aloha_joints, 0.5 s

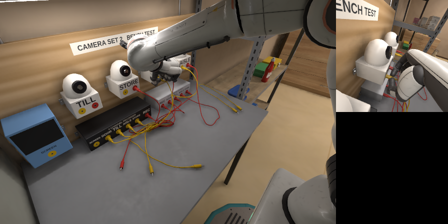R joints -12 26 89 144 -79 -24, 746 -57 988, 39 -18 -90, -1 -98 19, 0, tips 23 55 155, 26 80 157, 9 64 88, -14 62 79, -32 59 72. Torso joints 438. Base. Camera 240 401 1344, 55 -55 -63, -71 -71 0
[-0.206, 0.455, 1.554, 2.518, -1.381, -0.419, 0.00, 0.023, 0.055, 0.155, 0.026, 0.080, 0.157, 0.009, 0.064, 0.088, -0.014, 0.062, 0.079, -0.032, 0.059, 0.072, 0.438, 0.000, 0.000, 0.000]

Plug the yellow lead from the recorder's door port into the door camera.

[-0.212, 0.312, 1.717, 2.448, -1.283, -0.484, 0.06, 0.024, 0.045, 0.155, 0.025, 0.090, 0.157, 0.009, 0.063, 0.094, -0.014, 0.060, 0.084, -0.031, 0.056, 0.075, 0.438, 0.000, 0.000, 0.000]
